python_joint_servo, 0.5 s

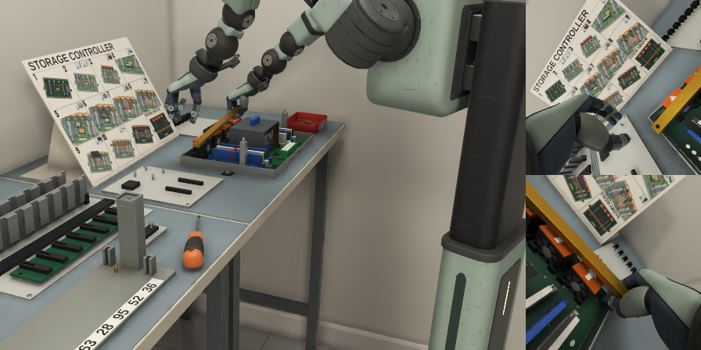R joints 103 1 7 62 -8 -6 -21, 669 -124 31, 1 1 -100, 92 40 1, 0, tips 12 45 100, 18 42 103, 5 36 99, -8 36 46. L joints 132 0 18 108 32 8 26, 547 181 122, -1 0 -100, -92 -39 1, 24, tips 12 -21 105, 20 -57 106, 5 -58 106, -8 -34 55. Torso joints 794. Base. Camera -434 1052 481, 61 -71 -36, -75 -66 2
right.servo_j([1.792, 0.014, 0.126, 1.075, -0.140, -0.107, -0.374])
right.gripper.move(0.000)
right.move_thumb(0.012, 0.045, 0.100)
right.move_index(0.018, 0.042, 0.103)
right.move_middle(0.005, 0.036, 0.099)
right.move_ring(-0.008, 0.036, 0.046)
left.servo_j([2.301, 0.000, 0.310, 1.879, 0.551, 0.140, 0.462])
left.gripper.move(0.024)
left.move_thumb(0.012, -0.021, 0.105)
left.move_index(0.020, -0.057, 0.106)
left.move_middle(0.005, -0.058, 0.106)
left.move_ring(-0.008, -0.034, 0.055)
torso.move(0.794)
base.move(0.000, 0.000, 0.000)

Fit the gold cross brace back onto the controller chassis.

right.servo_j([1.793, 0.015, 0.126, 1.076, -0.140, -0.108, -0.374])
right.move_thumb(0.019, 0.063, 0.088)
right.move_index(0.017, 0.030, 0.097)
right.move_middle(0.004, 0.034, 0.097)
left.gripper.move(0.058)
left.move_thumb(0.013, 0.011, 0.103)
left.move_index(0.014, -0.089, 0.104)
left.move_middle(0.005, -0.038, 0.064)
